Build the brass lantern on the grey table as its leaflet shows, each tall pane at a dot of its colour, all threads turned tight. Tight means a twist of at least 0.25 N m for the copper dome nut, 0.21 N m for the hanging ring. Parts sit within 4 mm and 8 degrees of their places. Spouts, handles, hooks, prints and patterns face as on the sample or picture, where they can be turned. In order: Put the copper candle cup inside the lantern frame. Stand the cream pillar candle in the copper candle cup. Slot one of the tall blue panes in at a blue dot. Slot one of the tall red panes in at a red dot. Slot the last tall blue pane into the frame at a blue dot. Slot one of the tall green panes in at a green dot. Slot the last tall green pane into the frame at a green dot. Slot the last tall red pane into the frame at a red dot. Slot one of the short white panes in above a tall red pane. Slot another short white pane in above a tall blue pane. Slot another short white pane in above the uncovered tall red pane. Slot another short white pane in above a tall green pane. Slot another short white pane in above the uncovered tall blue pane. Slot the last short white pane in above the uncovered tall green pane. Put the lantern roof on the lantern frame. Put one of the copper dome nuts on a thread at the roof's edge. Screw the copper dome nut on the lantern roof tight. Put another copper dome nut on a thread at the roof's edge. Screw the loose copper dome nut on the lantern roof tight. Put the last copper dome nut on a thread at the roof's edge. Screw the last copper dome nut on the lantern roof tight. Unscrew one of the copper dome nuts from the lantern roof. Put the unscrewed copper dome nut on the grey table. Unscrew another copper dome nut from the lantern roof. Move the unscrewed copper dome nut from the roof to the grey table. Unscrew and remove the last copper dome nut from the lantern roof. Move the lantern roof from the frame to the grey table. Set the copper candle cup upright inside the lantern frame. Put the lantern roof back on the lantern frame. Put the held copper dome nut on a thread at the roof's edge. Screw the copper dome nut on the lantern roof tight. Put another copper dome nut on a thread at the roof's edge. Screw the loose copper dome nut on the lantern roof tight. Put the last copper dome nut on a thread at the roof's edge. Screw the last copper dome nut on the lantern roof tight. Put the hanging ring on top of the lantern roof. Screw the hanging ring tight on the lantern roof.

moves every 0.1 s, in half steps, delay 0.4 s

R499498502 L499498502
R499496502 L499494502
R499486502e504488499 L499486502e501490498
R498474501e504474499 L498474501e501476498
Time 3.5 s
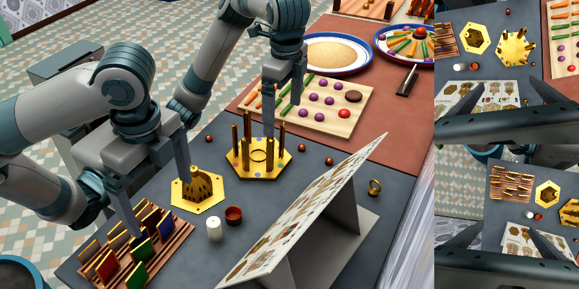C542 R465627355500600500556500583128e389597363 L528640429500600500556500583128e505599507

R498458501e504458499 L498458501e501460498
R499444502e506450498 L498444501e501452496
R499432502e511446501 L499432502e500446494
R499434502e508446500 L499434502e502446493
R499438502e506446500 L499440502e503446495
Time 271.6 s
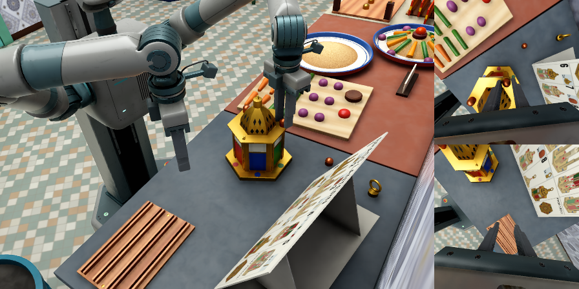C542 R469640396500600500524500403042e385581398 L533662452500600500556500417028e525588537

L501500502498640501500
L501500502498632501500e520534496
L499500502498598501500
hold
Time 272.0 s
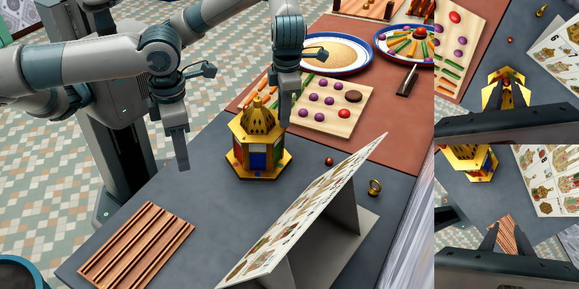C542 R469640396500600500524500403042e385581398 L532662452500600500499500400022e528593537

L499500502500522500504
hold
hold
hold
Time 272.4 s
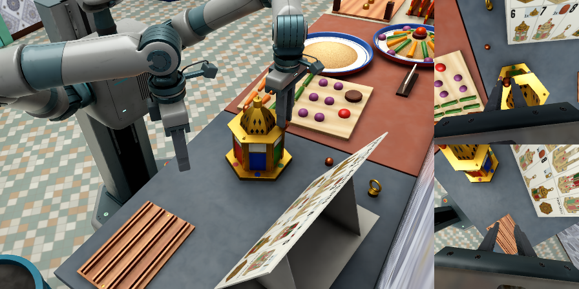C542 R470640396500600500524500403042e385581398 L533662452500600500434500425022e531598537

hold
hold
L499500502500458500510
L499500502500412500505
L499496502499374498500
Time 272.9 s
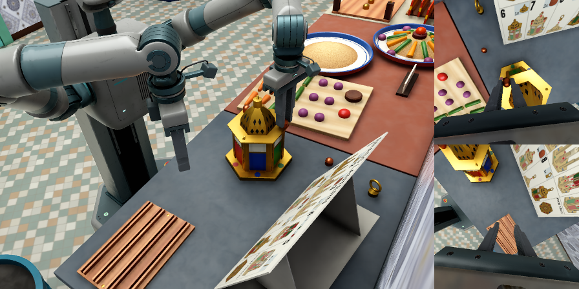C542 R469640396500600500524500403042e384581398 L533662452500600500427500431022e532598537

L499496502499368498500
L498496501500402500500
L499498502500446500500
hold
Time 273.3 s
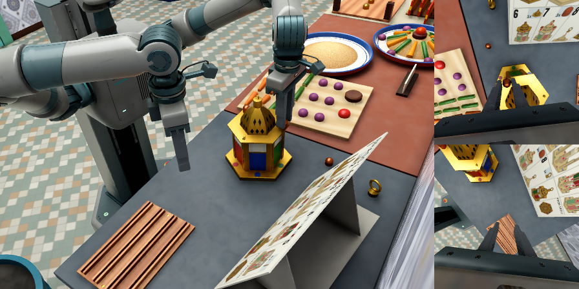C542 R470640396500600500524500403042e385581398 L533662452499600500449500414027e531597537

hold
hold
L499498502500500500485
hold
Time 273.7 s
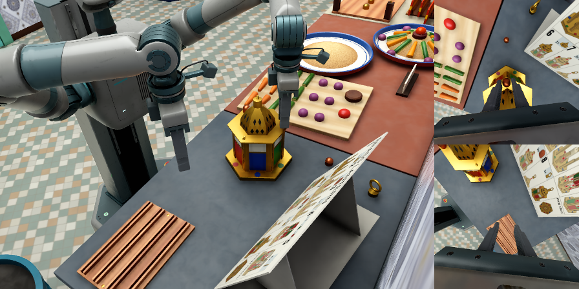C542 R469640396500600500524500403042e385581398 L533662452500600500499500400027e529594537

hold
hold
L499498502500506500500
L499498502500532500500e502506493
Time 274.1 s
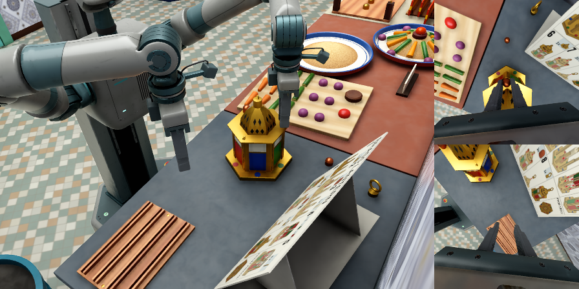C542 R469640396500600500524500403042e385581398 L533662452500600500500500400022e529593537

L499498502500564500500
L499498502500592500500
L499498502500598500500
L499498502500574500500
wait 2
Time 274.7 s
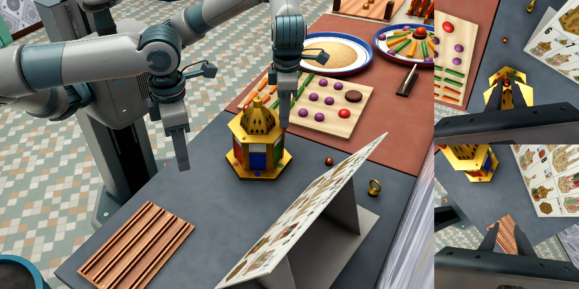C542 R469640396500600500524500403042e384581398 L533662452500600500482500402022e530594537

hold
L499498502500506500500
hold
hold
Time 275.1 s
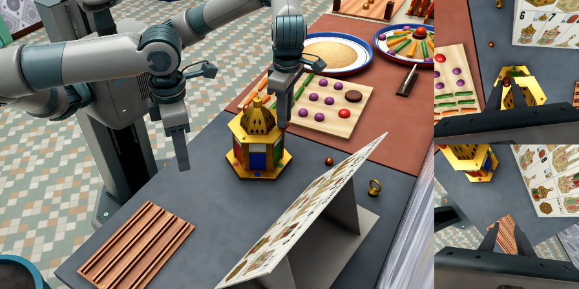C542 R470640396500600500524500403042e384581398 L533662452500600500448500414023e531597537

hold
L499498502500504500510
L499498502500504500506
hold
hold
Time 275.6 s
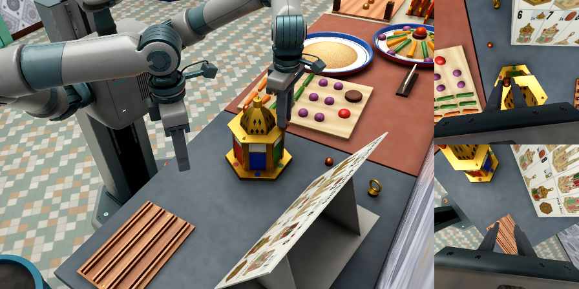C542 R469640396500600500524500403042e384581398 L533662452500600500447500415022e531597537

L498488501
L498470501
L508450500500502500512
L526440497500506500500
